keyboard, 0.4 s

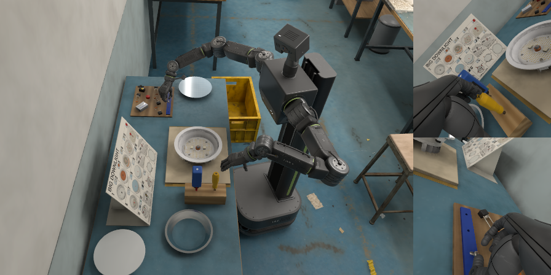R -161 1397 1573, 8 99 -13, -54 -7 -84, 8, tips 14 25 90, 15 54 92, 6 37 62, -8 33 55, -18 32 50. L 179 1186 922, 0 100 0, 99 0 -16, 81, tips 13 10 103, 18 -89 104, 3 -90 105, -11 -90 102, -24 -88 86. Base. Camera 1410, 4 74 68, 100 -5 0

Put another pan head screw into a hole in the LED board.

R> d1 f1 k4 e8 l4
